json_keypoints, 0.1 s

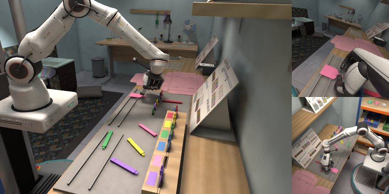R 508 350 842, -34 1 -94, 3 100 0, 11, tips 24 44 155, 25 90 157, 8 62 105, -14 57 94, -30 56 84. Base. Camera 743 -712 1315, -18 89 -42, 98 21 3
{"arm": {"points": [549.3, 348.7, 954.8, 507.9, 334.2, 842.0, 508.8, 365.1, 842.0], "thumb": [24.4, 43.6, 154.8], "index": [24.6, 90.1, 156.7], "middle": [8.5, 61.5, 105.1], "ring": [-13.8, 57.2, 94.0], "little": [-30.1, 55.7, 84.3]}, "base": [0.0, 0.0, 0.000]}

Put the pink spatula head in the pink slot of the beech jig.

{"arm": {"points": [549.4, 346.4, 938.7, 508.0, 331.8, 825.9, 509.0, 363.0, 825.9], "thumb": [24.5, 42.9, 154.7], "index": [24.5, 89.5, 155.7], "middle": [8.3, 62.1, 105.2], "ring": [-13.9, 57.3, 93.6], "little": [-30.1, 56.1, 83.8]}, "base": [0.0, 0.1, 0.000]}
